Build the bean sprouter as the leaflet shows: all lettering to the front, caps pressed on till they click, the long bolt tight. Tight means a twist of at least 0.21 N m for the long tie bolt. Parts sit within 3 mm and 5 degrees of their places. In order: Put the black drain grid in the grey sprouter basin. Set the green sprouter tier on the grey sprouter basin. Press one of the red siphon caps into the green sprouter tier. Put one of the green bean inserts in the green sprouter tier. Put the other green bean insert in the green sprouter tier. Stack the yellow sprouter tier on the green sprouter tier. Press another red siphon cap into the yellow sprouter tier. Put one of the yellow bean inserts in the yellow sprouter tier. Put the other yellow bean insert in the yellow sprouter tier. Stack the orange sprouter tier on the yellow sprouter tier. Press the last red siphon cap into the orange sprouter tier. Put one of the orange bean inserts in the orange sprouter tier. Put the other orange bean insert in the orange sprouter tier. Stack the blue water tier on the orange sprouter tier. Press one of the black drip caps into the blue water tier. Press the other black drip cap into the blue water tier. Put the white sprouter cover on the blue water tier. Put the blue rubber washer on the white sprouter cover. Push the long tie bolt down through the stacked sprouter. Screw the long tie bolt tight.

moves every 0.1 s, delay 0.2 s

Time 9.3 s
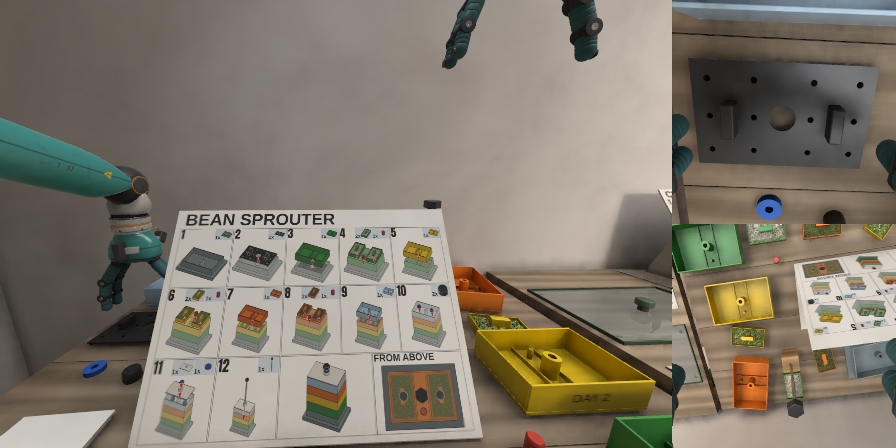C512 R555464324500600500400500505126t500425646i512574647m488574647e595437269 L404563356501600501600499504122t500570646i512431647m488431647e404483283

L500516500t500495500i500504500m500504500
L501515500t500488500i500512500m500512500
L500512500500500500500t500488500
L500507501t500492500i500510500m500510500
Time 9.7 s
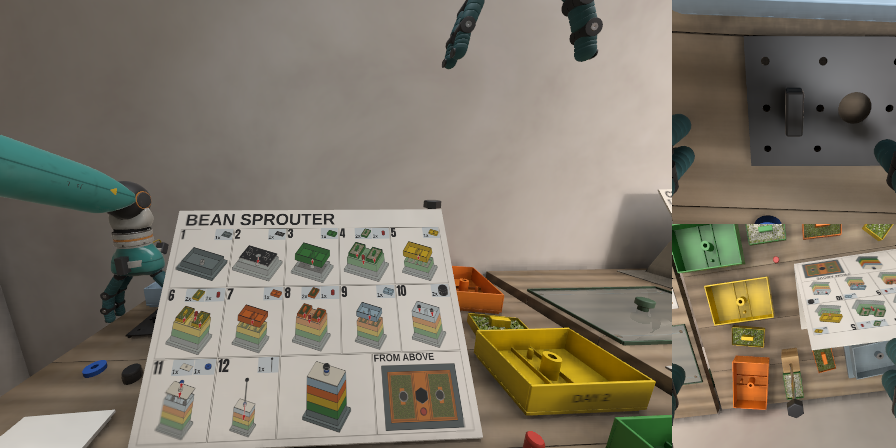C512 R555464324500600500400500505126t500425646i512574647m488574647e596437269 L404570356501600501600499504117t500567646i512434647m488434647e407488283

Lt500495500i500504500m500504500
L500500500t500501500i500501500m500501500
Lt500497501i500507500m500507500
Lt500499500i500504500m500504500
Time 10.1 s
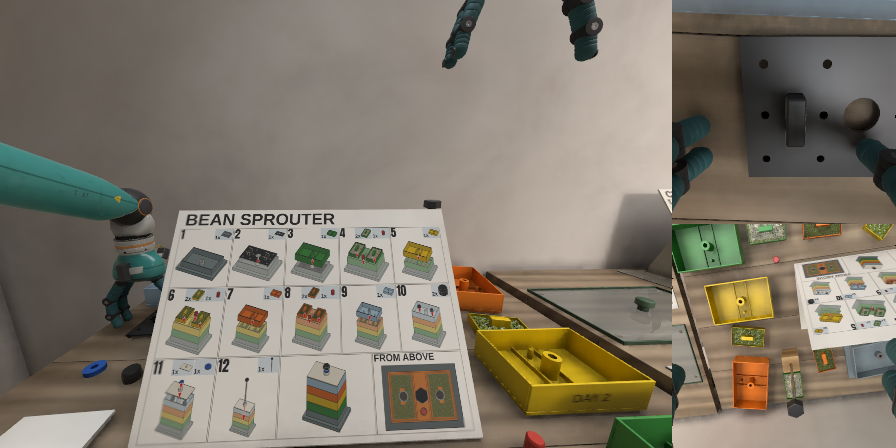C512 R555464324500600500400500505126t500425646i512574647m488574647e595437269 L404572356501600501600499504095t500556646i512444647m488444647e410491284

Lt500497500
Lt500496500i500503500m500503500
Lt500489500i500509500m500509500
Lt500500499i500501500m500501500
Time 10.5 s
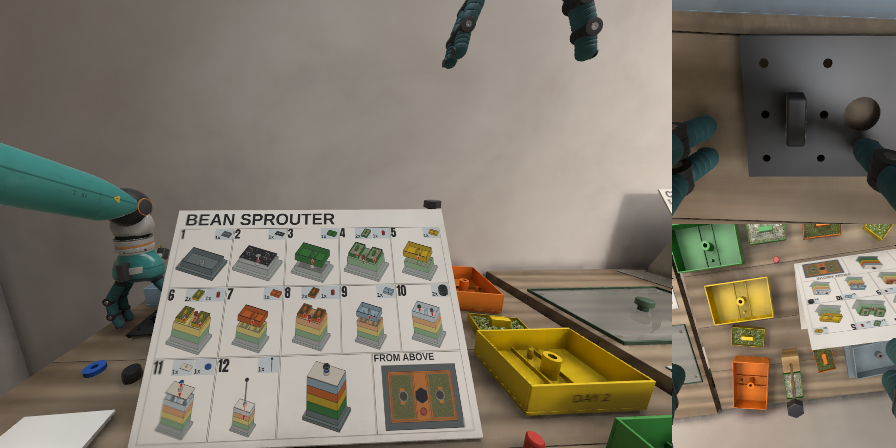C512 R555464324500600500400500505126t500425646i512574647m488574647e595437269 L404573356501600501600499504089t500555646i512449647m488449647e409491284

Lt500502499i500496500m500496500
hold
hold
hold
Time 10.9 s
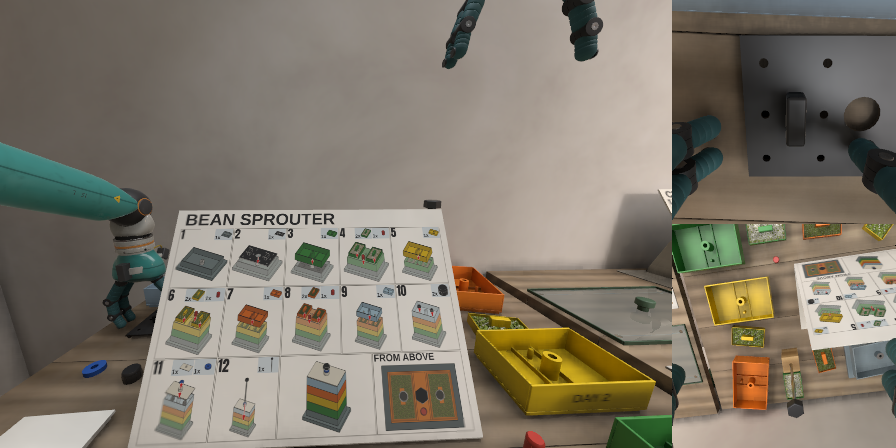C512 R555464324500600500400500505126t500425646i512574647m488574647e595437269 L404572356501600501600499504085t500552646i512450647m488450647e409491284

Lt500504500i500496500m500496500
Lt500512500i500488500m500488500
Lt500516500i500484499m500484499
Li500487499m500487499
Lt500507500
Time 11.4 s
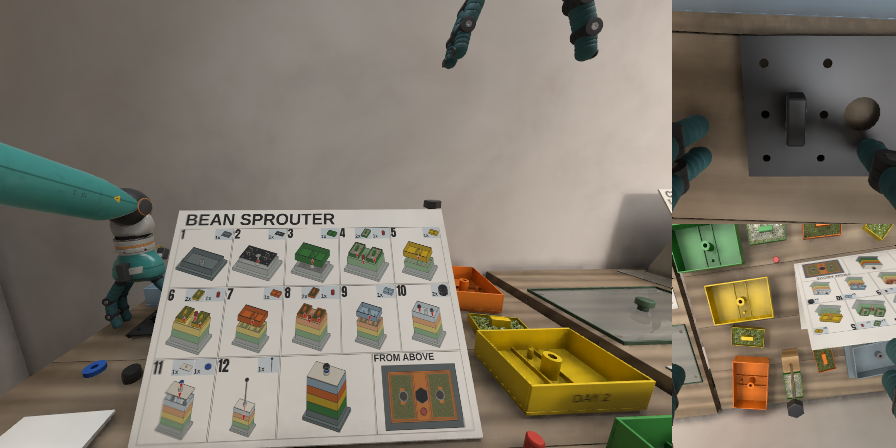C512 R555464324500600500400500505126t500425646i512574647m488574647e595437269 L404572356501600501600499504103t500560646i512441647m488441647e409491284

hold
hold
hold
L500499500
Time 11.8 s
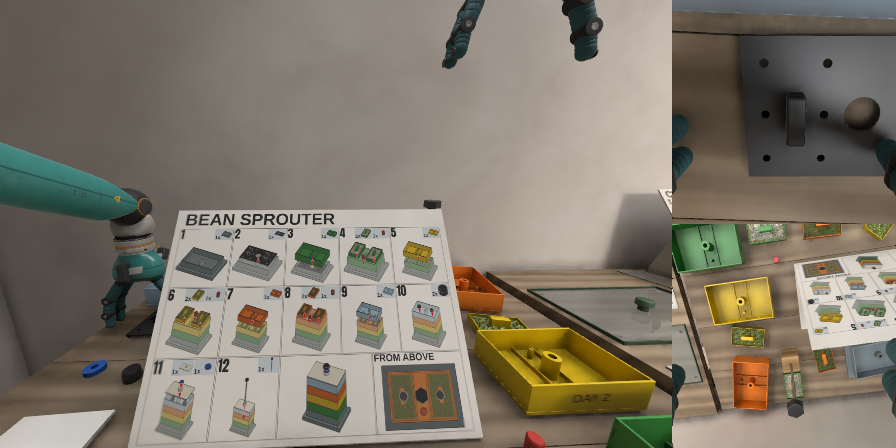C512 R555464324500600500400500505126t500425646i512574647m488574647e595437269 L404572356501600501600499504122t500570646i512431646m488431646e409491284

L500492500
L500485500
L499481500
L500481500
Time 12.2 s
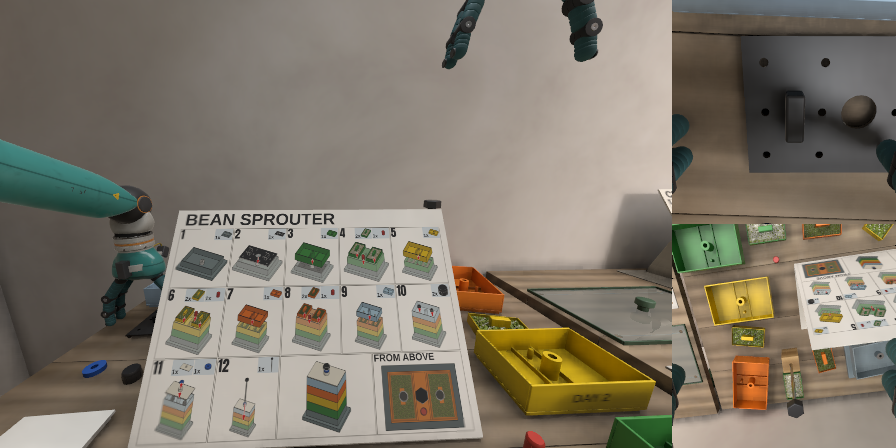C512 R555464324500600500400500505126t500425646i512574647m488574647e595437269 L404570356501600501600499504123t500571646i512431646m488431646e409490284

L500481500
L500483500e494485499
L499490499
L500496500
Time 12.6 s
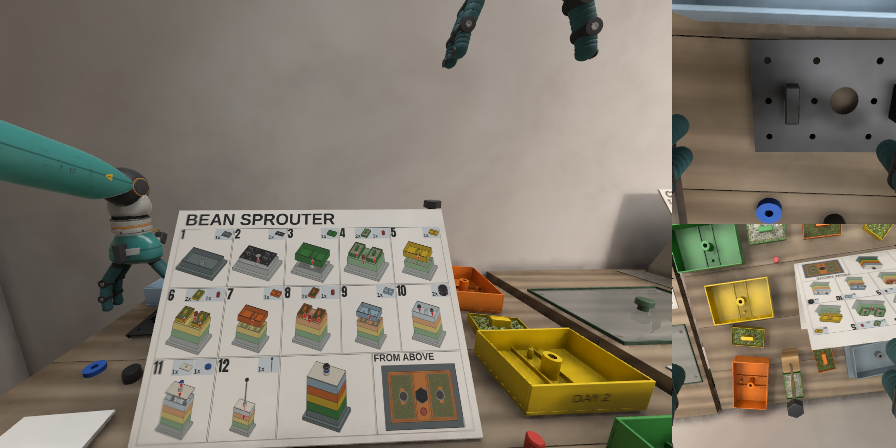C512 R555464324500600500400500505126t500425646i512574647m488574647e595437269 L404562356501600501600499504123t500571646i512431646m488431646e405484283

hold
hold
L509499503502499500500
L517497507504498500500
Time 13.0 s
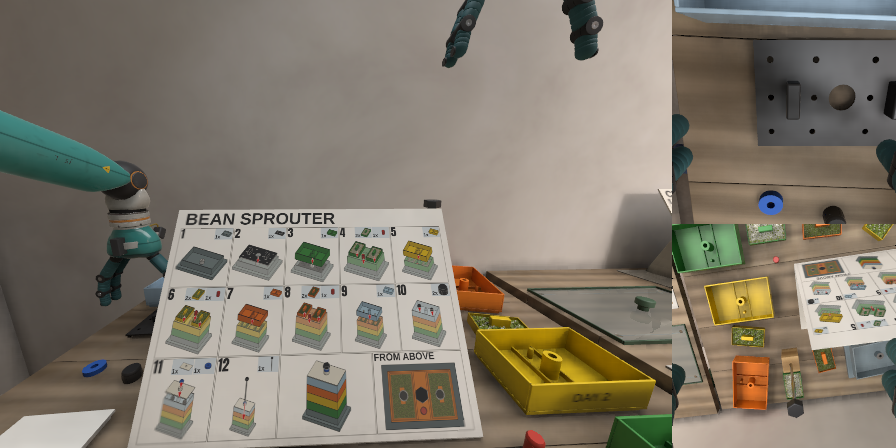C512 R555464324500600500400500505126t500425646i512574647m488574647e596437269 L404560356501600501600499504123t500571646i512431646m488431646e404481283

L525494510506498500500
L528495511507498500500
L522501508506498500500
L514506505504498500500
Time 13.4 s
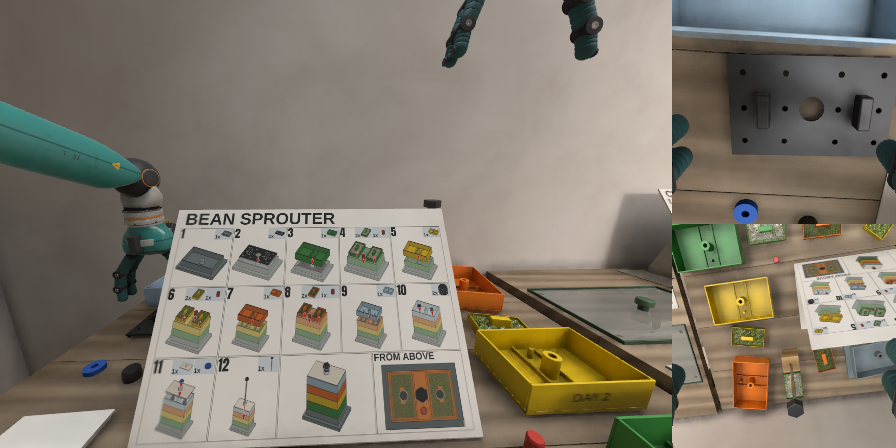C512 R555464324500600500400500505126t500425646i512574647m488574647e596437269 L412558359501600508600499507123t500571646i512431646m488431646e404479283

L507506503502499500500
hold
hold
hold
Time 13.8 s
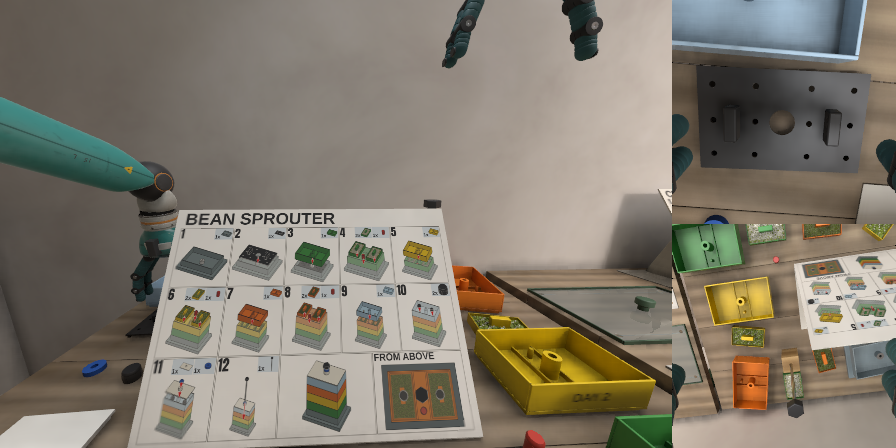C512 R555464324500600500400500505126t500425646i512574647m488574647e596437270 L417560361500599513600499509123t500571646i512431646m488431646e405478283

L499506500501500500500
L499511500
L499514500
L499514500
L500516500
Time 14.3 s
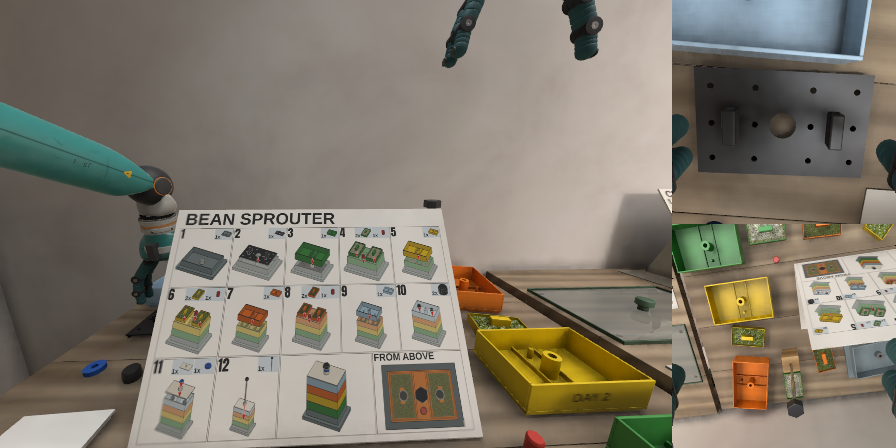C512 R555464324500600500400500505126t500425646i512574647m488574647e596437270 L417562361500599514600498509123t500571646i512431646m488431646e405480283

L501515501t500495500i500505500m500505500
L500514500t500488500i500513500m500513500
L500512500t500488500i500513500m500513500
L500507500t500492500i500505500m500505500
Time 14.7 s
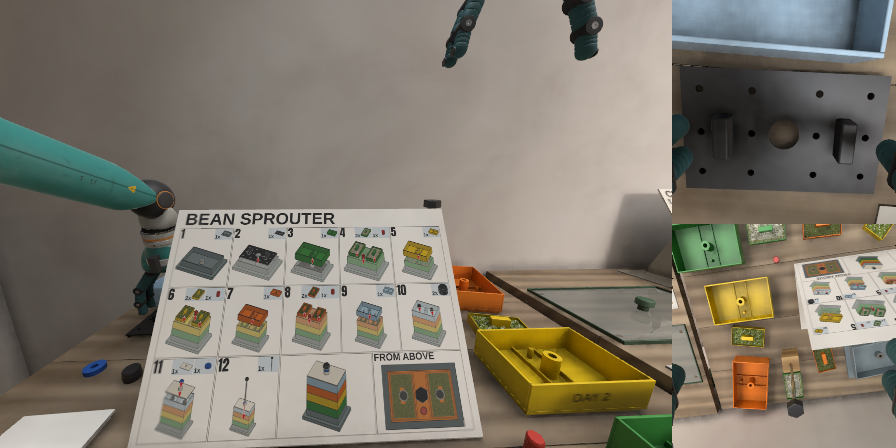C512 R555464324500600500400500505126t500425646i512574647m488574647e596437270 L417569361500599514600498509120t500569646i512432646m488432646e407484284

Lt500498500i500501500m500501500
Lt500496502i500508501m500508501
Lt500485503i500518502m500518502
Lt500475502i500524501m500524501
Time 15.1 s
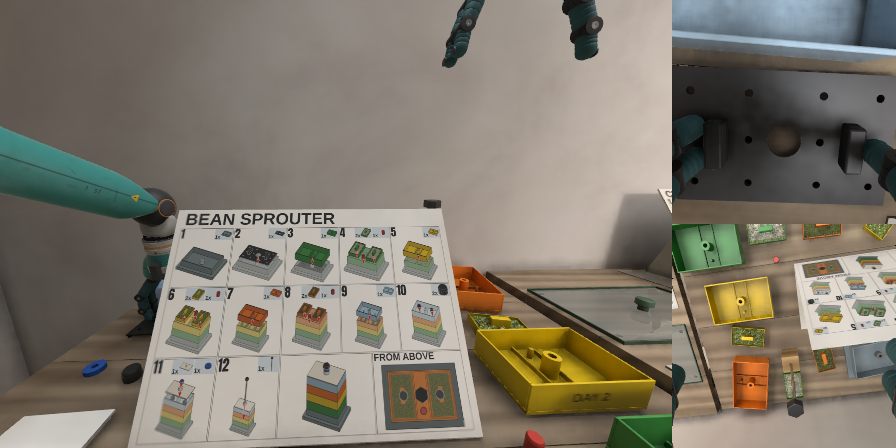C512 R555464324500600500400500505126t500425646i512574647m488574647e595437270 L417572361500599514600498509102t500560646i512441646m488441646e408486284

Li500521501m500521501
Lt500469499i500523499m500523499
hold
Lt500470499
Lt500471499
L500494500500499501500t500473500
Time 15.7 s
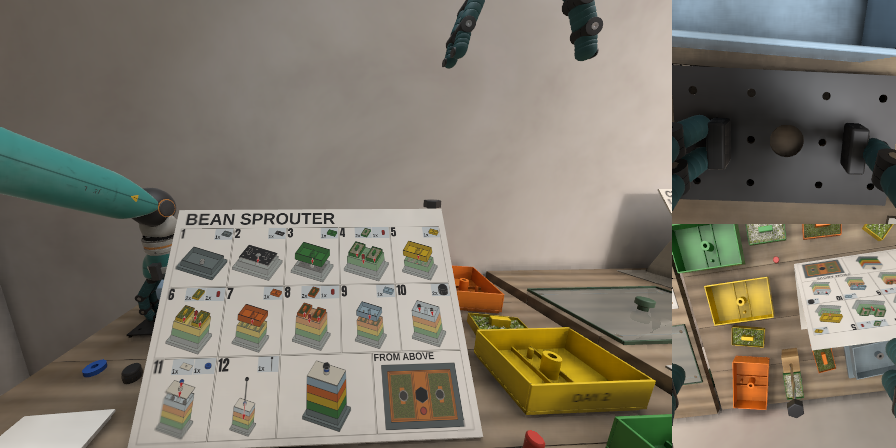C512 R555464324500600500400500505126t500425646i512574647m488574647e596437270 L417572361500599514600498509098t500560646i512445647m488445647e408486284

L501481500500498500500t500474500i500522500m500522500
L501466500500497500500t500474501i500521500m500520500
L501456499500496500500t500475501i500520500
L501452498500495500500t500476501i500519500m500519500
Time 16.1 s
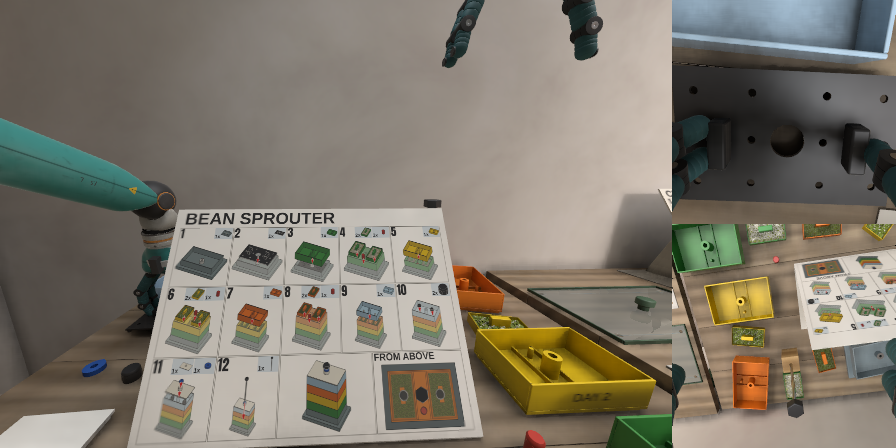C512 R555464324500600500400500505126t500425646i512574647m488574647e596437269 L417567361500599514599499511098t500560646i512445647m488445647e406483284

L502449497500494500500
L503448497500494500500e494466495
L504448496500494500500t500477501i500518500m500518500
L505448495499494500500
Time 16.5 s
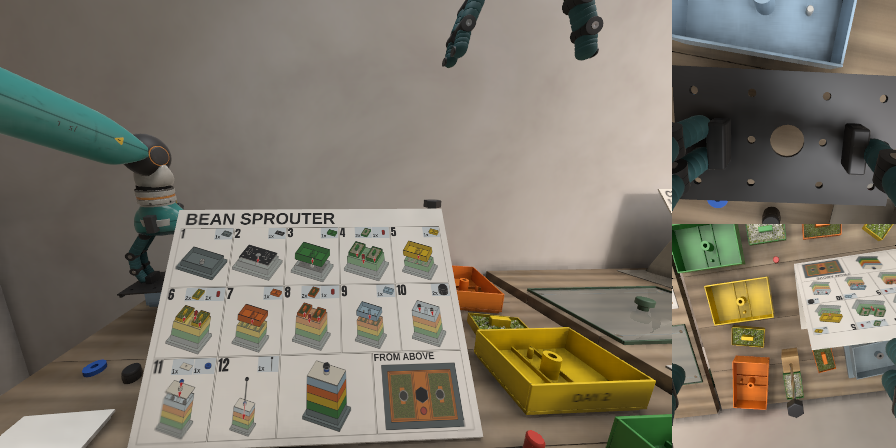C512 R555464324500600500400500505126t500425646i512574647m488574647e596437269 L417546360498599514598499519098t500560646i512445647m488445647e401471282

L506449493499494500500
L508449492499494500500
L509450490500494500500
L513452486500494500500
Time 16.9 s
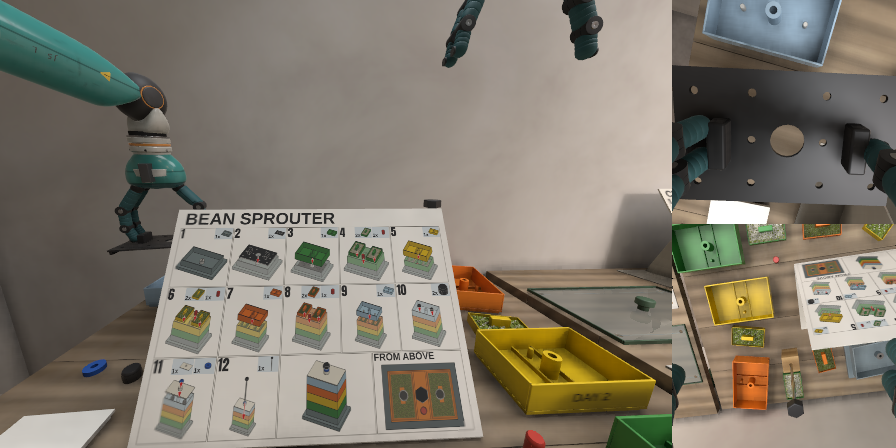C512 R555464324500600500400500505126t500425646i512574647m488574647e596437270 L420523358497599514596499527098t500560646i512445647m488445647e400458279

L517455481499494500500
L522462475499494500500
L528473469500494500500e496477487
L531485466500494500500
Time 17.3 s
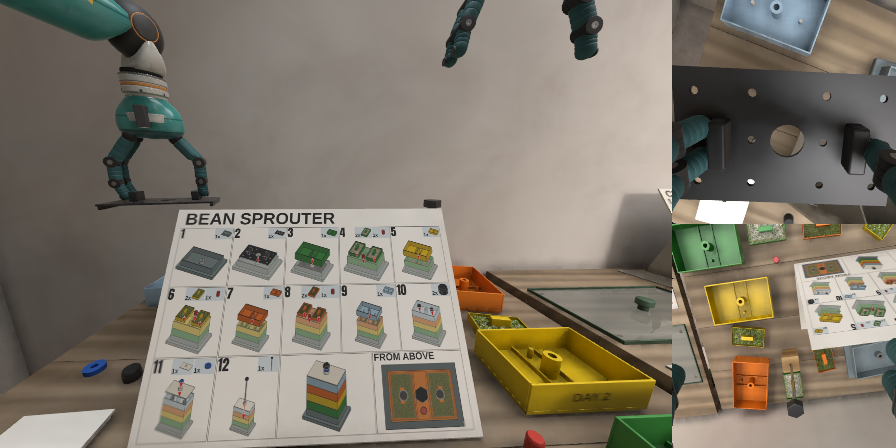C512 R555464324500600500400500505126t500425646i512574647m488574647e596437270 L426503351496599513593499536098t500560646i512445647m488445647e399447275

L532494465499494500500
L528500470499495500500
L521501478499497500500
L512501486499498499500
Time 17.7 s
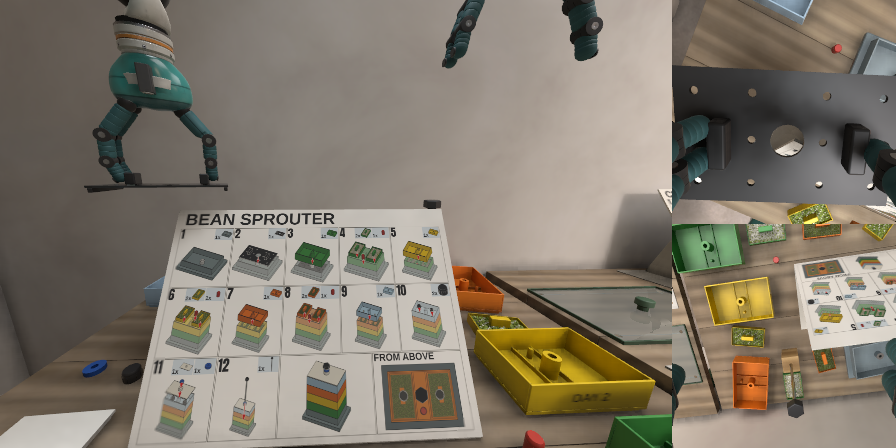C512 R555464324500600500400500505126t500425646i512574647m488574647e596437270 L437498338494599513590500543098t500560646i512445647m488445647e396440269

L505500494
L501499499
hold
hold
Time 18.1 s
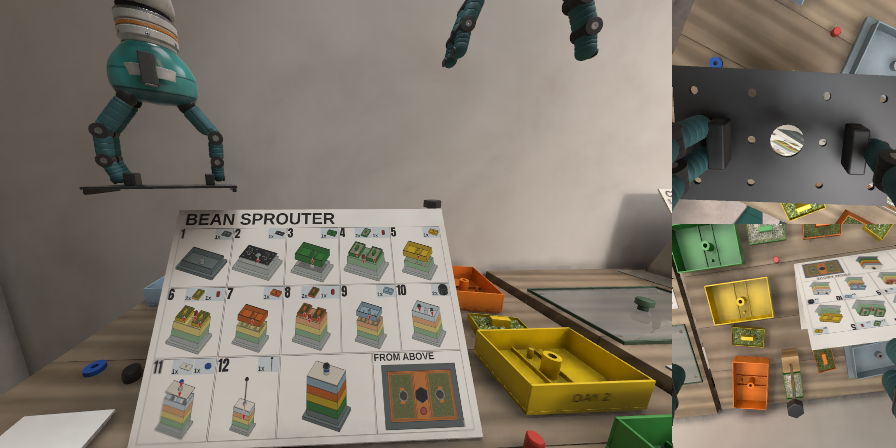C512 R555464324500600500400500505126t500425646i512574647m488574647e596437270 L443498331494599512588500547098t500560646i512445647m488445647e396438268

B503501496
B512503483
B525507466
B536510450
B544511440
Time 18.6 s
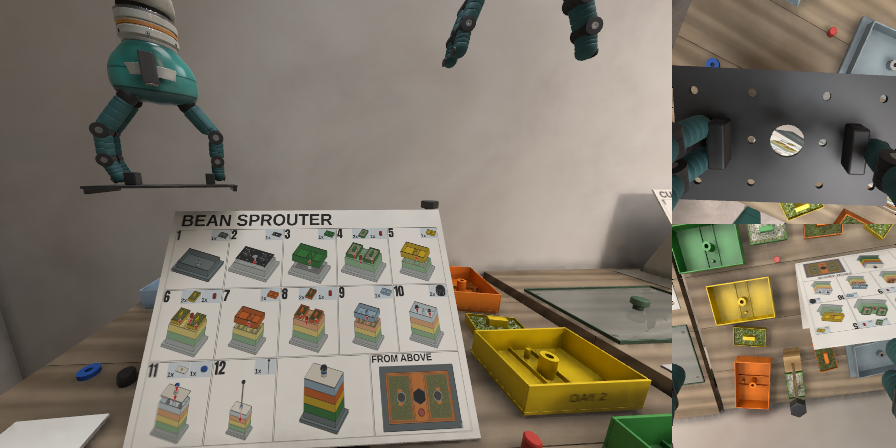C511 R555463324500600500400500505126t500425646i512574647m488574647e596437270 L443498331494599512589499546098t500560646i512445647m488445647e396438269

B548511435
B548511436
B542510442
B533508454
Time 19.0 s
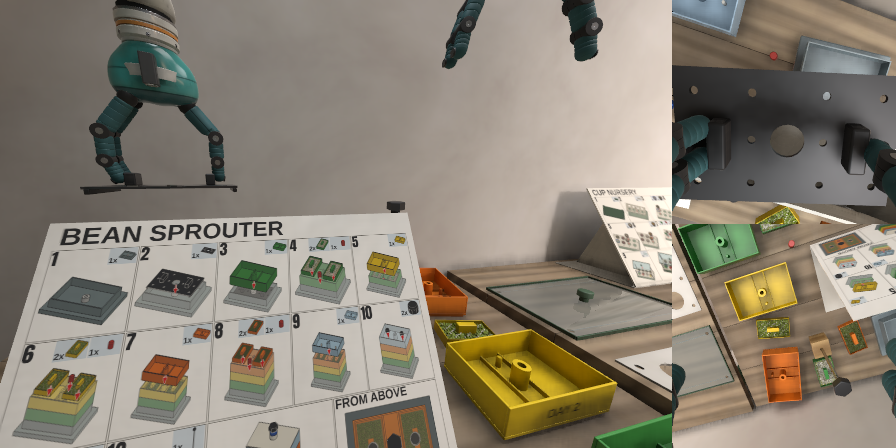C512 R555464324500600500400500505126t500425646i512574647m488574647e596437269 L443498331494599511589500546098t500560646i512445647m488445647e396438268

B521506470
B509503487
L500498496501500500500
hold
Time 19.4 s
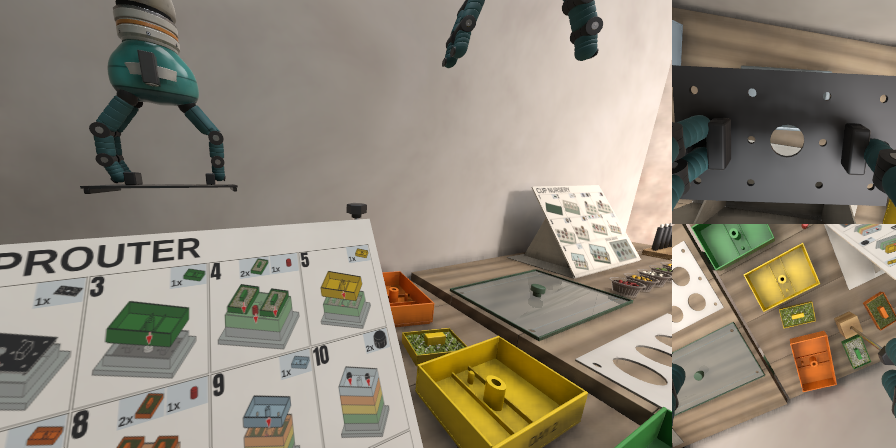C512 R555464324500600500400500505126t500425646i512574647m488574647e596437268 L443498331494599511589500546098t500560646i512445647m488445647e396438267

hold
hold
hold
hold
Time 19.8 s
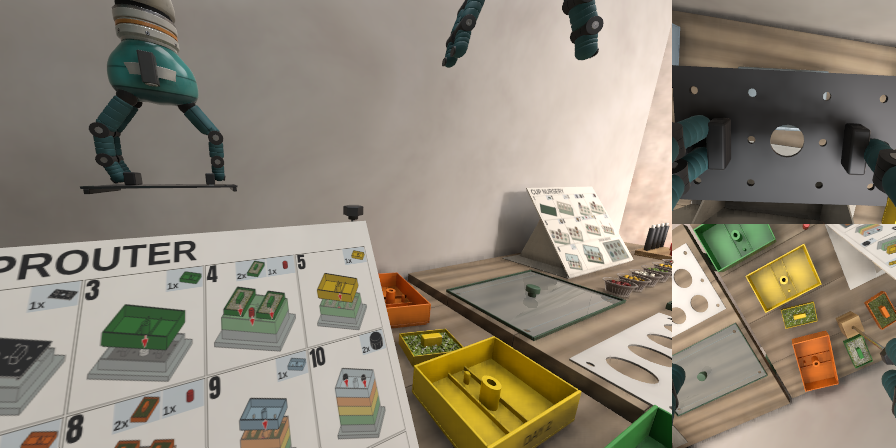C512 R555464324500600500400500505126t500425646i512574647m488574647e595437270 L443498331494599512589500546098t500560646i512445647m488445647e396438268

hold
hold
hold
L499512500
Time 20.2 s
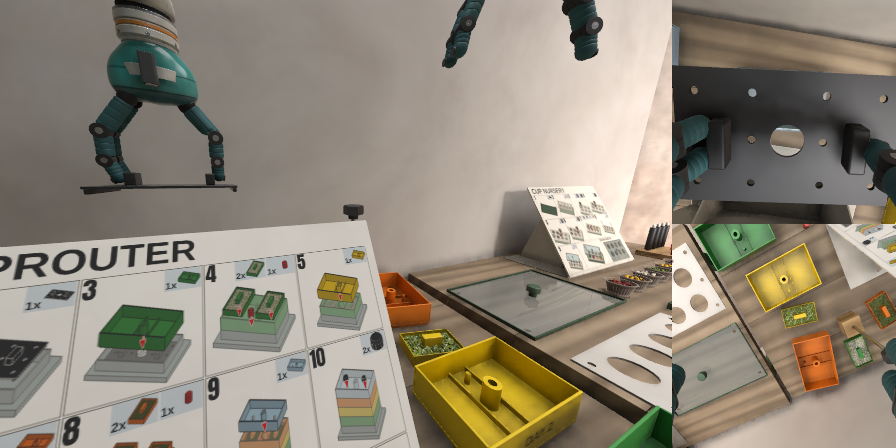C512 R555464324500600500400500505126t500425646i512574647m488574647e596437270 L443498331494599512589500546098t500560646i512445647m488445647e396438268

L499525499
L498539499
L499547499
L499553499
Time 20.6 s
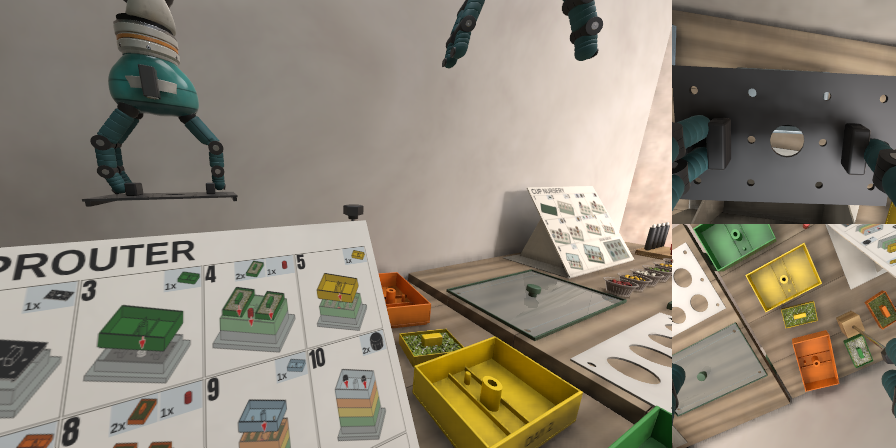C512 R555464324500600500400500505126t500425646i512574647m488574647e595437270 L443503331494599512589500547098t500560646i512445647m488445647e395440269

L499555499e500519508
L499555499e502519509
L499554500e503521510
L498554499e503524510
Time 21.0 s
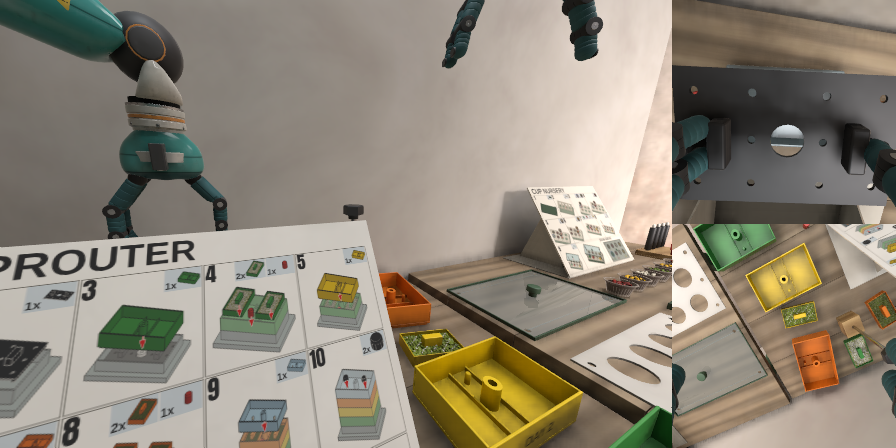C512 R555464324500600500400500505126t500425646i512574647m488574647e596437269 L442522331494599511588500547098t500560646i512445647m488445647e394448272

L499548500e504523509
L499537500500499499500e504518507
L500527499
L500514500
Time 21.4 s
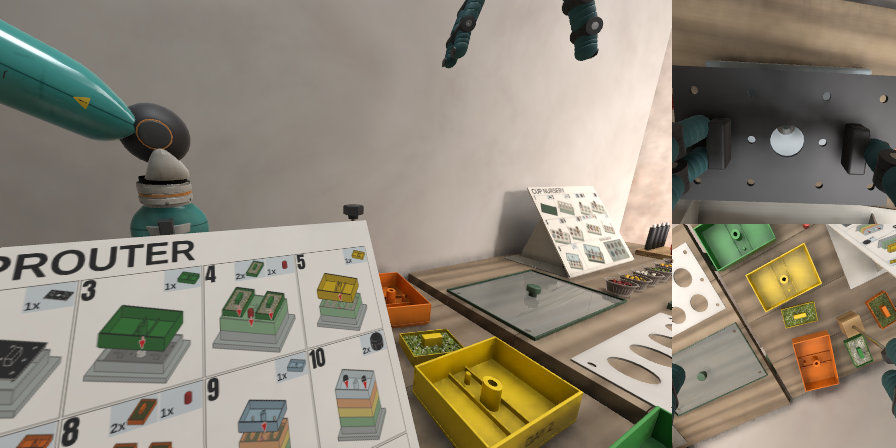C512 R555464324500600500400500505126t500425646i512574647m488574647e596437269 L442548331494599511588500547098t500560646i512445647m488445647e396458276

L500504500
hold
hold
R506505491t500504500i500496500m500496500e512499492
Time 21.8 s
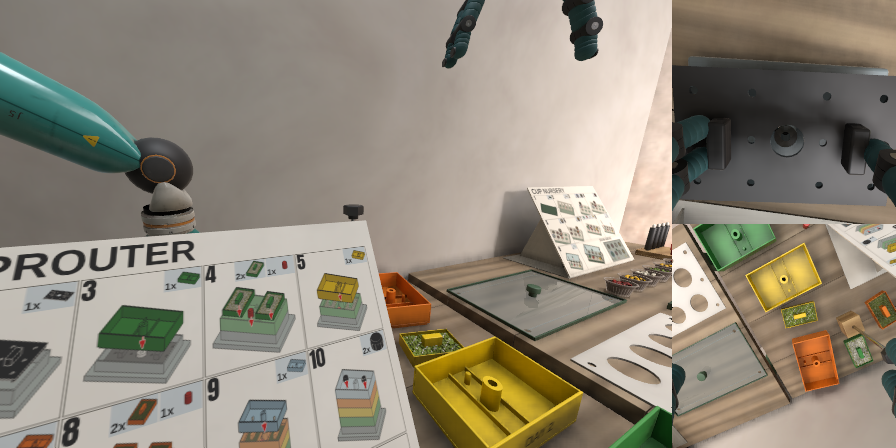C512 R555464324500600500400500505126t500425646i512574647m488574647e596437269 L442555331495599511588499547098t500560646i512445647m488445647e397462278

R512513481500501500500t500512500i500488500m500488500e525497482
R516525475500502500500e533498475
R518536473500502500500t500510499i500490499m500490499e536506474
R517544473500502500500t500507500i500489500m500489500e535513476
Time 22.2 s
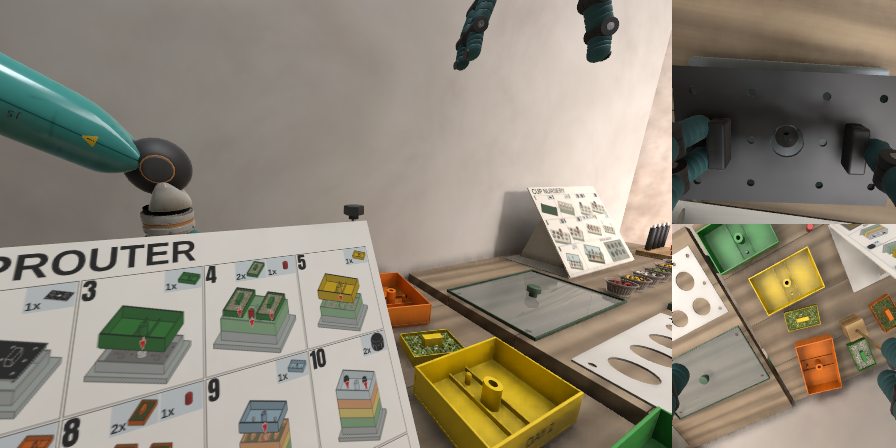C512 R557466320500600500400500506121t500430646i512568647m488568647e601436266 L442555330495599511588499547098t500560646i512445647m488445647e397462277

R516546475500502501500t500506500i500489500m500489500
R515550477499502501500t500506500i500488500m500488500
R514548479500502500500t500506500i500489500m500489500
R513549480500502500500t500507500i500488500m500488500
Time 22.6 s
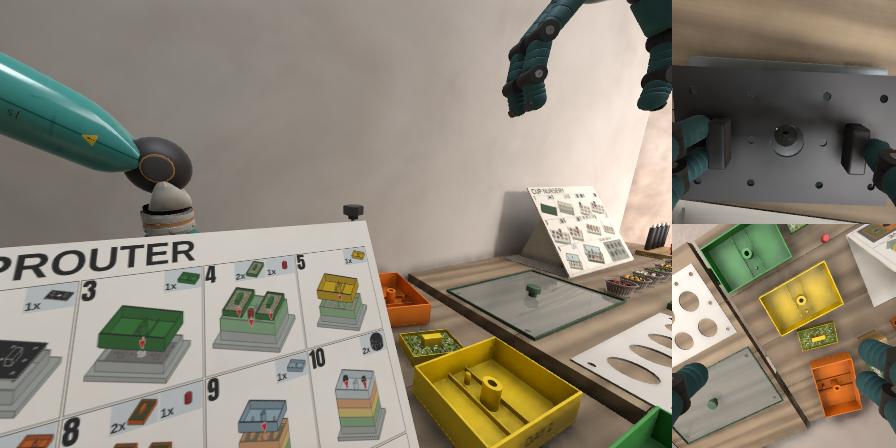C512 R564484309500600501400500509095t500442646i512554647m488554647e615441255 L442555330495599511588499547098t500560646i512445647m488445647e397462278

R513550480499502500500t500508500i500488500m500488500
R513551481500502500500t500509500i500488500m500488500
R513551481500502500500t500509500i500488500m500488500
R512551481500503500500t500509500i500494500m500494500
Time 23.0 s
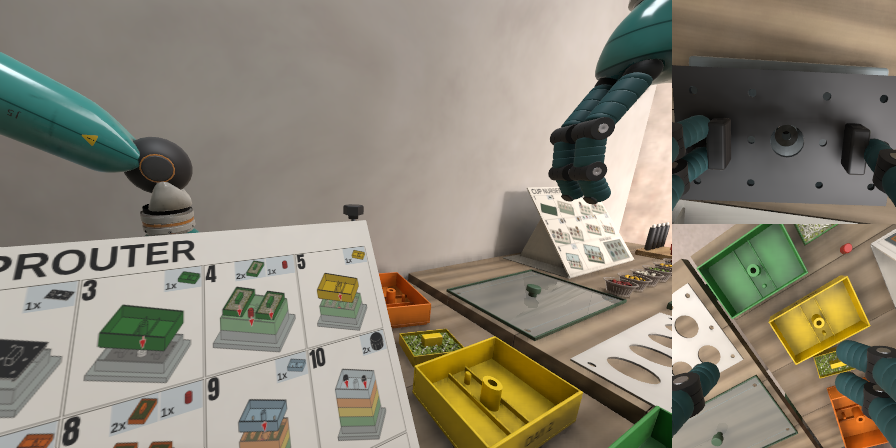C512 R570506300500600500401500512073t500450646i512540647m488540647e625448248 L442555330495599511588499547098t500560646i512445647m488445647e397462278

R512551482t500509500i500495500m500495500
R511552483500502501500t500512500i500496500m500496500
R511551484500502501500t500512500
R510550484500502500500t500506499i500493499m500493499
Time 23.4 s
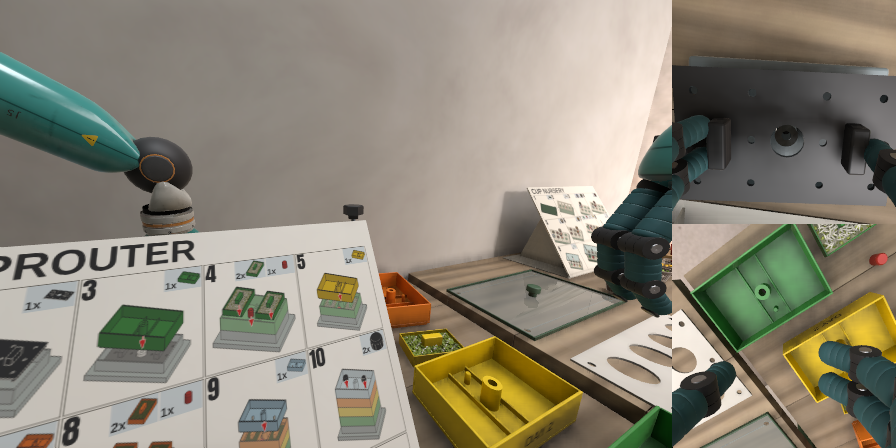C512 R576528292500600500401500515052t500461646i512530647m488530647e630455242 L442555330495599511588499547098t500560646i512445647m488445647e397462278

R509547486500502500500t500503500i500499500m500499500
R507538490t500502500
R505527493501501500500
R502514497
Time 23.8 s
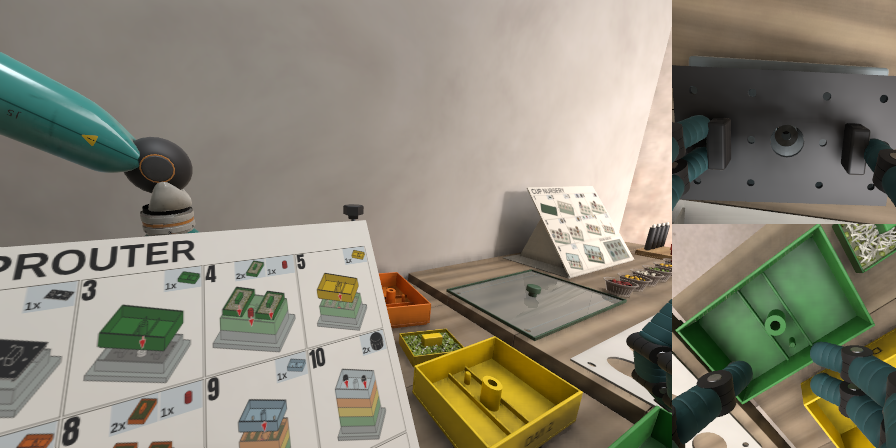C512 R580550285500600500402500518037t500471645i512525646m488525646e633463240 L442555330495599511588499547098t500560646i512445647m488445647e397462278

R500505499
hold
hold
L502502497501501501500
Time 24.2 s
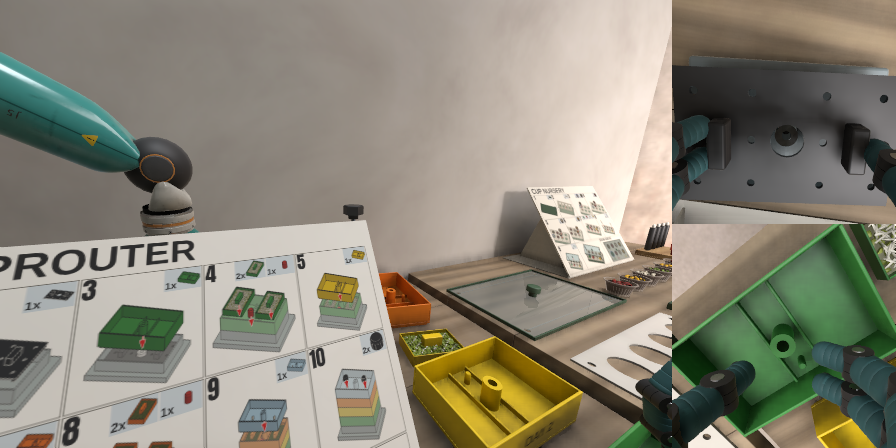C512 R581557283500600501402500519037t500472646i512526647m488526647e633466240 L442555330495599511588499547098t500560646i512445647m488445647e397462278

L503505494
L503507495501501500500
L502510497
L501514498
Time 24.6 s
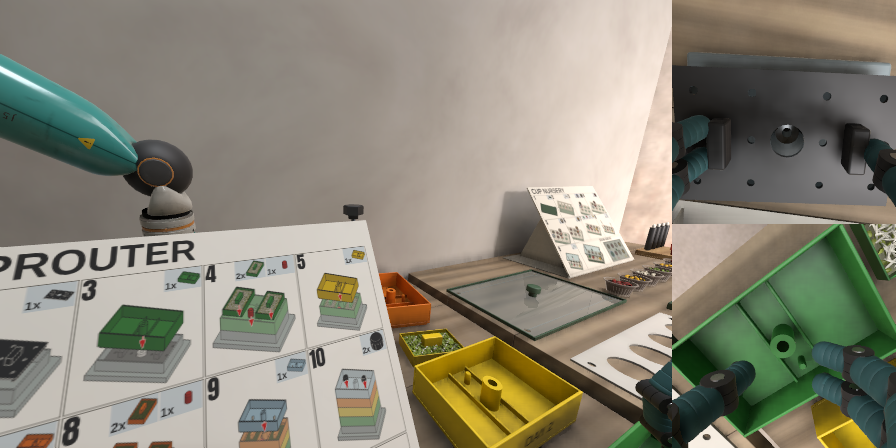C512 R581557283500600501402500519037t500472646i512526647m488526647e633466240 L442556329494599512588500547098t500560646i512445647m488445647e397462278

L500518499
L500518500
L500515500
L500512500
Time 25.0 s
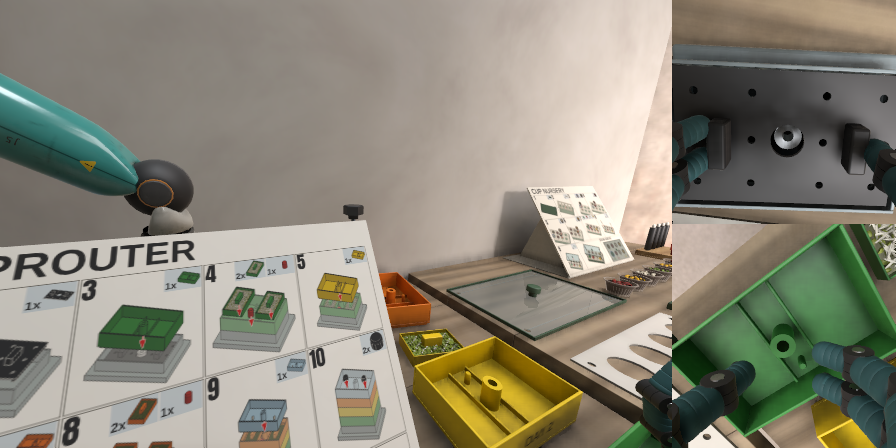C512 R581557283500600501402500519037t500472646i512526647m488526647e633466240 L443563328494599512589499546098t500560646i512445647m488445647e398465279

L500511500
hold
L500502500
R500500500
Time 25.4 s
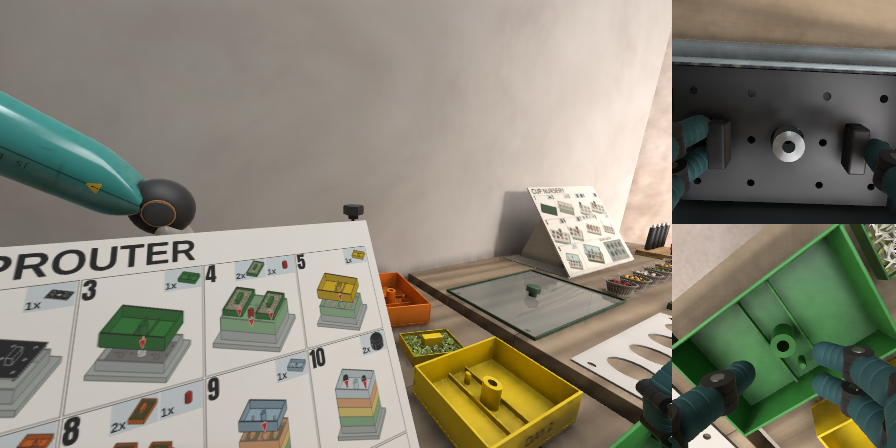C512 R581557283500600501402500519037t500472646i512526647m488526647e633466240 L443568328494599513589499546098t500560646i512445647m488445647e399469280

hold
Lt500483502i500513501m500513501
Lt500494501i500504501m500504501
Lt500501500i500499500m500499500
Lt500502500i500498500m500498500
Lt500503500i500497500m500497500
Lt500504500i500496500m500496500
Lt500505500i500493500m500493500
Lt500502500
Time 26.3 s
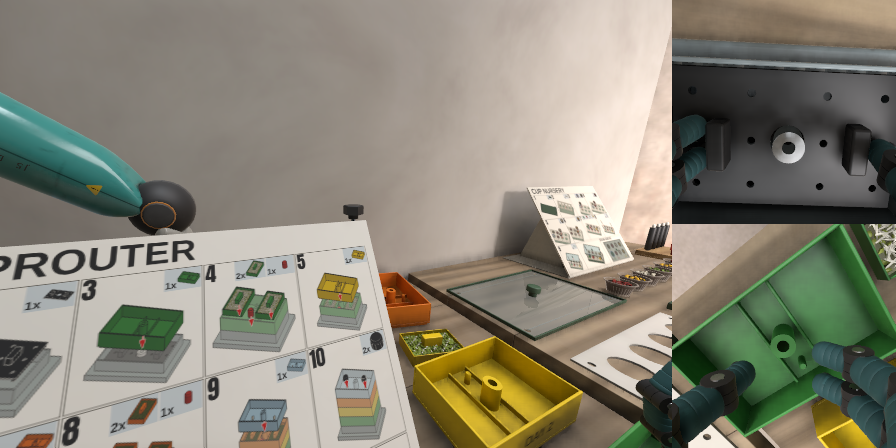C512 R581557283500600501402500519037t500472646i512526647m488526647e633466240 L443569328494599513589499546105t500564646i512442647m488442647e399469280

Lt500499500
hold
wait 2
R500506499 L500490500
R501512499499500500500e498502505 L499480500
